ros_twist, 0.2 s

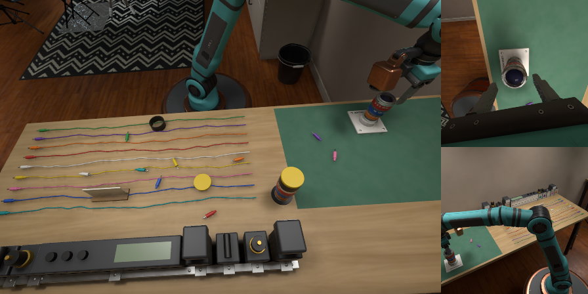R 446 683 920, -1 0 -100, 97 23 -1, 74. Base. Camera 961 160 1432, -52 -5 -85, -2 100 -5

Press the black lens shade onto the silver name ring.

twist: {linear: {x: 0.000, y: -0.097, z: 0.069}, angular: {x: 0.00, y: 0.00, z: 0.00}}
gripper: {position: 0.074}
cmd_vel: {linear: {x: 0.000, y: 0.000}, angular: {z: 0.00}}
